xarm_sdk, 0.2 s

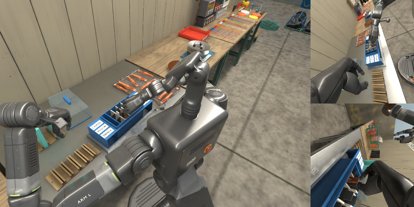R 366 50 1015, 63 19 -75, -26 96 3, 1, tips 15 36 124, 16 60 125, 6 44 67, -10 42 59, -21 40 54. L 262 380 1181, 0 0 -100, -64 77 0, 10, tips 15 -29 124, 16 -65 126, 6 -43 74, -10 -40 66, -21 -40 59. Base. Camera -263 421 1753, 54 -50 -68, -63 -78 7
right.set_servo_cartesian([366.2, 49.7, 1015.4, 178.0, 41.0, -166.0])
right.set_gripper_position(11)
right.move_thumb(15.2, 35.8, 124.3)
right.move_index(15.8, 59.9, 125.3)
right.move_middle(6.4, 44.2, 67.0)
right.move_ring(-9.9, 41.7, 59.4)
right.move_little(-21.1, 40.1, 54.1)
left.set_servo_cartesian([261.6, 379.7, 1180.7, 180.0, 0.2, -140.2])
left.set_gripper_position(91)
left.move_thumb(14.8, -28.6, 124.3)
left.move_index(15.5, -64.6, 125.8)
left.move_middle(6.4, -43.3, 74.3)
left.move_ring(-9.7, -39.9, 66.0)
left.move_little(-21.4, -39.5, 59.1)
base.move(0.0, 0.0, 0.0)

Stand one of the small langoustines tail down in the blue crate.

right.set_servo_cartesian([366.5, 49.8, 990.8, 178.0, 41.1, -166.0])
right.set_gripper_position(0)
right.move_thumb(15.9, 41.9, 122.5)
right.move_index(16.9, 54.3, 123.5)
right.move_middle(6.4, 44.1, 66.8)
right.move_ring(-10.1, 41.9, 59.7)
right.move_little(-20.6, 40.1, 54.0)
left.set_servo_cartesian([261.6, 379.3, 1180.8, 180.0, 0.2, -140.2])
left.set_gripper_position(95)
left.move_thumb(14.7, -28.4, 124.3)
left.move_index(16.1, -64.8, 125.8)
left.move_middle(6.3, -43.3, 74.5)
left.move_ring(-9.8, -40.6, 65.5)
left.move_little(-21.2, -39.5, 58.5)
